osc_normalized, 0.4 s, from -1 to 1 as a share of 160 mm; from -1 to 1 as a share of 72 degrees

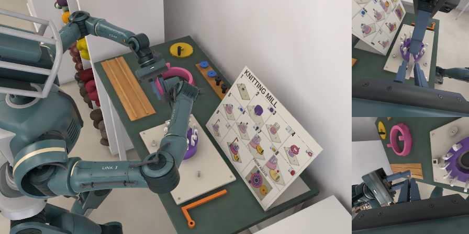R 474 35 205, -6 71 -71, 7 -70 -71, 4. L 469 73 177, 19 -69 -70, -98 -18 -9, 20. Base. Camera 184 -861 1143, 23 63 -74, 94 -34 0

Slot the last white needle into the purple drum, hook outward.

[-0.015, -0.059, 0.047, -0.044, -0.017, 0.028, 1.00, -0.012, 0.079, 0.063, 0.004, 0.002, 0.000, 0.64, 0.000, 0.000, 0.000]
